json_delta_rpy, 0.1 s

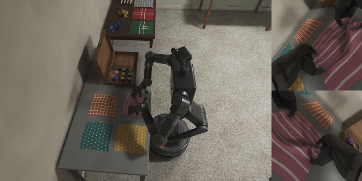R 385 -79 815, 0 0 -100, 99 14 0, 38, tips 15 11 124, 15 84 125, 6 44 73, -10 41 65, -21 39 59. L 402 112 815, 0 0 -100, -93 37 0, 37, tips 15 -11 124, 16 -83 125, 6 -43 72, -10 -41 65, -21 -40 58. Base. Camera 285 1045 2336, 6 -62 -78, -100 -7 -2

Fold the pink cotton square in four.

{"right": {"grip": 0.39}, "left": {"position": {"x": -0.1, "y": 0.0, "z": -0.9}, "grip": 0.37}}
